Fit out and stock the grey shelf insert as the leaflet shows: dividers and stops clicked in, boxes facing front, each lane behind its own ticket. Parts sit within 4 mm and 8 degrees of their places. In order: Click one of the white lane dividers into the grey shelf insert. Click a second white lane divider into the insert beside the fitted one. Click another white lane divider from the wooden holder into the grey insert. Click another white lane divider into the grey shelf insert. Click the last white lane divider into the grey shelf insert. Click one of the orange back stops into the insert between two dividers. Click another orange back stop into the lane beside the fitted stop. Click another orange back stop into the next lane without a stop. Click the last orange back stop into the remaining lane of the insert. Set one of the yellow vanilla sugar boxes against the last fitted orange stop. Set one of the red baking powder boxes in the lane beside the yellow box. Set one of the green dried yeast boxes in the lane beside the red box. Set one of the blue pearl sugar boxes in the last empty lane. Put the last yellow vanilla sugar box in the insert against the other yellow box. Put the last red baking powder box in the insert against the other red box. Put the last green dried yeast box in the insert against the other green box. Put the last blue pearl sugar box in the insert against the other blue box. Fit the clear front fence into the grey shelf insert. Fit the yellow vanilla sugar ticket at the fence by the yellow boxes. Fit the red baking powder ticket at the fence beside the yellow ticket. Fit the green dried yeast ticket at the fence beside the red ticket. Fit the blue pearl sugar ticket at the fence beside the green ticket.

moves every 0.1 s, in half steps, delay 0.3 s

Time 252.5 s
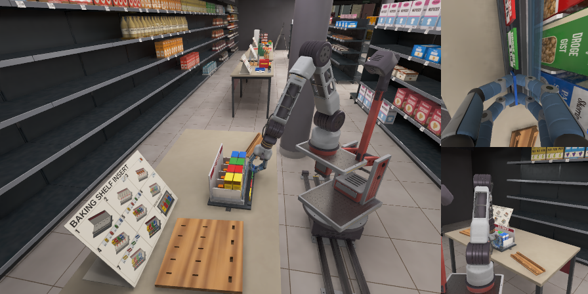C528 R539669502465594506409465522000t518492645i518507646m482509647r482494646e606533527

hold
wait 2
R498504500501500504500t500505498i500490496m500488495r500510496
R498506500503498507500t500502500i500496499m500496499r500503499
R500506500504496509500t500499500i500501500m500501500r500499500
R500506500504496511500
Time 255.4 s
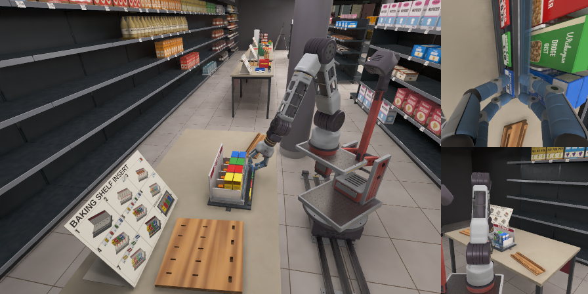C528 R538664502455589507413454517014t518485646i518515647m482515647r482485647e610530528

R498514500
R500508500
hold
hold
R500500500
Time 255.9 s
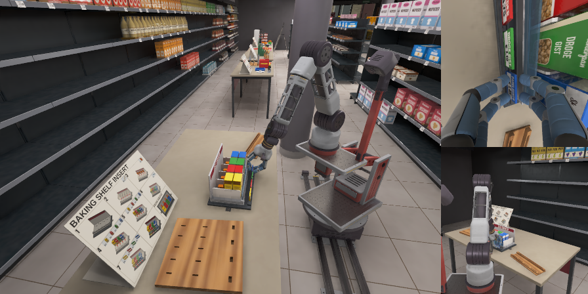C528 R537669502458591507411458517015t518485646i518516647m482516647r482484647e606533526

Rt500501500i500498500m500497500r500502500
R502500500t500505500i500494500m500494500r500505500
R502500498
R504500499t500505500i500494500m500494500r500505500
Rt500505500i500494500m500494500r500505500
Rt500499500i500494500m500494500r500505500
R500500500t500502499i500496498m500496498r500504498
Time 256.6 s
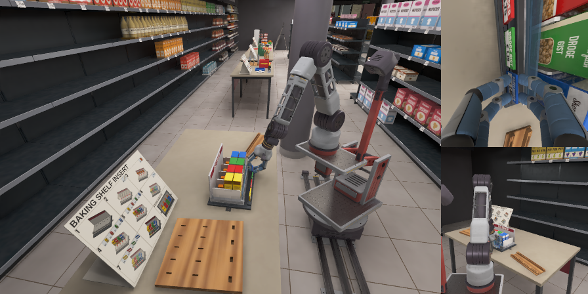C528 R537669502458591507411457517009t518488646i518513647m482512647r482487647e606533526

Rt500506497i500491495m500491495r500508496
Rt500510496i500488493m500487493r500513493
Rt500510496i500488494r500514494
hold
Rt500507497i500491496m500491496r500510496
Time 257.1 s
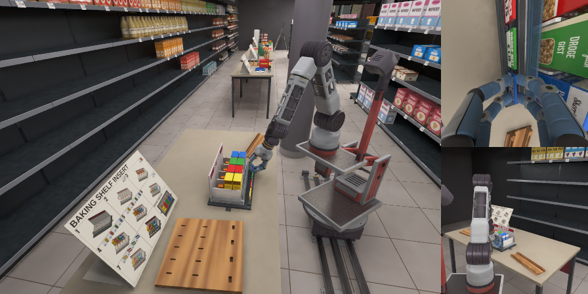C528 R538669502458591507411458517002t518490647i518508647m482508647r482490647e606533526

Rt500502499i500497499m500497499r500503499
Rt500499500i500501500m500501500r500499500
hold
R500500500t500499500r500499500
Rt500499500i500500499m500501500r500499500
Rt500497500i500503500m500503500r500497500
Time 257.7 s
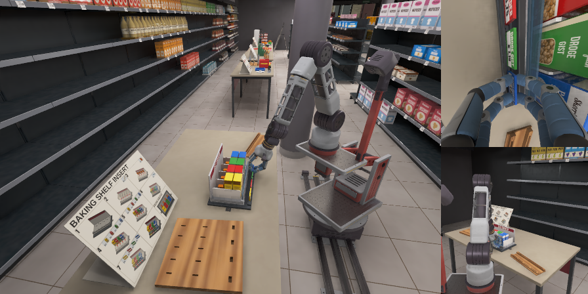C528 R538669502458591507411458517002t518490646i518508647m482508647r482490647e606533526

Rt500494500i500507500m500507500r500494500
Rt500495500r500495500
Rt500498500i500504500r500498500
Rm500501500
hold
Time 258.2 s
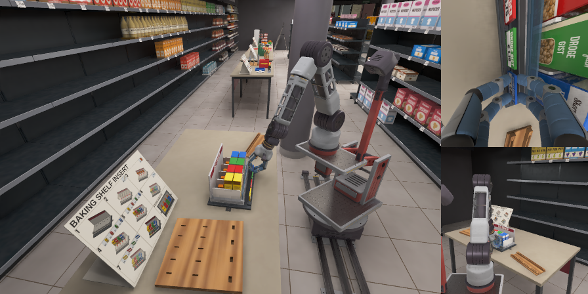C528 R538669502458591507411458517009t518486647i518512647m482512647r482486647e606533526

R500496500
R500484500
R500470500
R502458498
R502456498
R502474500
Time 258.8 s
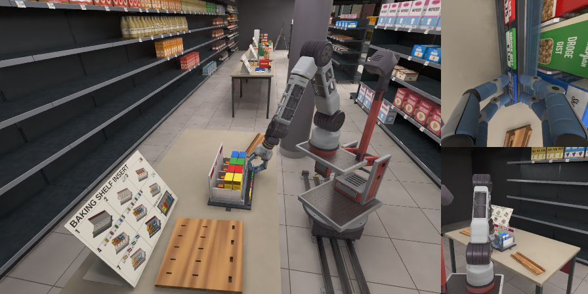C528 R538668502458591507411457517015t518484647i518516647m482515647r482484647e607532526

R502494500
hold
hold
hold
R504474499t500497500i500503500m500504500r500497500
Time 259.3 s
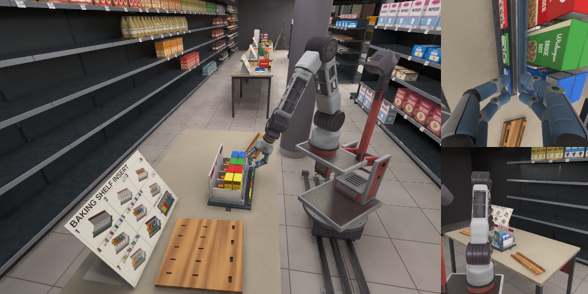C528 R539660502458591507411458517015t518484647i518516647m482515647r482484647e613529530

R511444498t500493500i500507500m500507500r500493500
R521418498499500494500t500490500i500510500m500510500r500490500
R528412496497500485500t500489500i500511500m500511500r500489500
R532410495496500481500t500489500i500512500m500512500r500488500
R532414495496500479500t500489500i500512500m500512500r500488500
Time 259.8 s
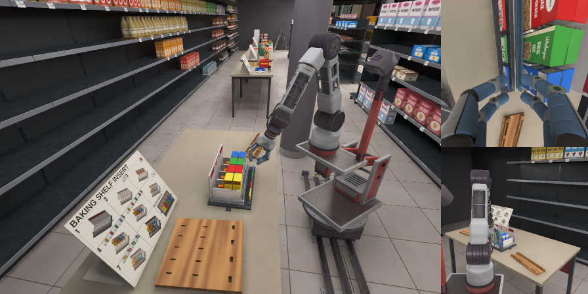C528 R540653502458591507411458517024t518480647i518520647m482520647r482480647e617526532

R530424494496500479500t500489500i500512500m500512500r500488500
R526434495496500481500i500509500r500491500
R519446496497500483500
R515456499499502487500
R508476500
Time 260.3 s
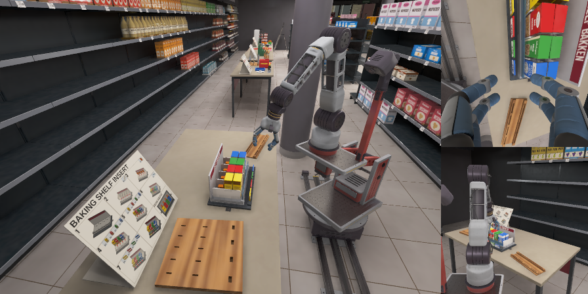C528 R549631500474597503405474518058t518462647i518537647m482537647r482463647e631521542

R504492501500500498500
hold
hold
R498500500
hold
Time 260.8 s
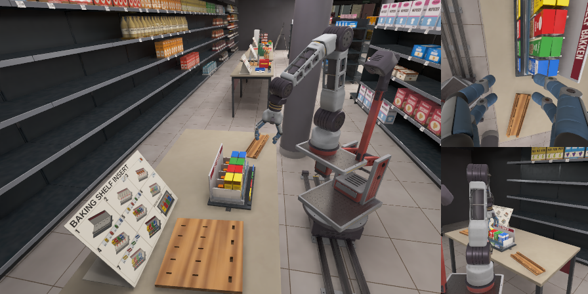C528 R552623500481598502404481519064t518460647i518540647m482540647r482460647e635520545

R500500500
hold
hold
hold
hold
hold
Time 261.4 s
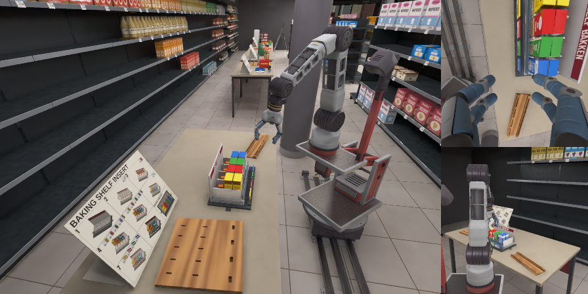C528 R552623500481598502404481519064t518460647i518540647m482540647r482460647e635520545

hold
hold
hold
hold
hold
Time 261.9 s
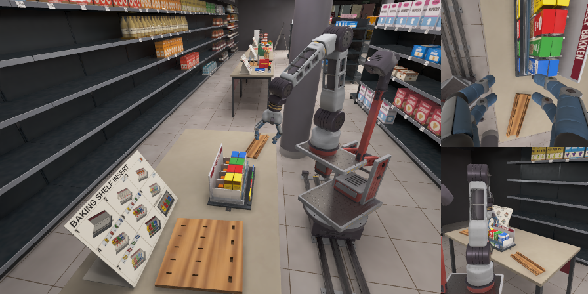C528 R552623500481598502404481519064t518460647i518540647m482540647r482460647e635520545

done
